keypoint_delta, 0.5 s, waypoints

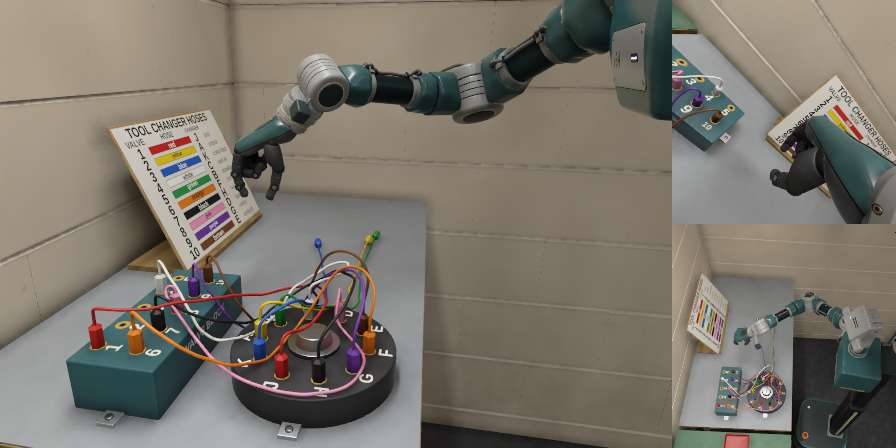R -139 213 809, -7 99 13, -99 -8 9, 18, tips 15 24 125, 15 70 126, 6 44 74, -10 40 66, -22 39 59. Base. Camera 404, 0 32 95, 100 -1 0

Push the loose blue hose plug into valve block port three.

R574592613520441629511450619t500500500i500500500m500500500r500500500l500500500 B500500500
